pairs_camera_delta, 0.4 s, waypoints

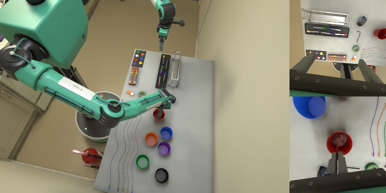R 111 92 1128, 0 45 89, -100 -6 3, 4. L 117 -343 1021, 0 46 89, -28 86 -44, 110. Camera 1182, 0 -45 -89

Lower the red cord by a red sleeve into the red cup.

R: position x=+0 y=+38 z=+62 rotation rx=+0.0 ry=+0.3 rz=-0.2 grip=-3 | L: position x=+0 y=+0 z=+0
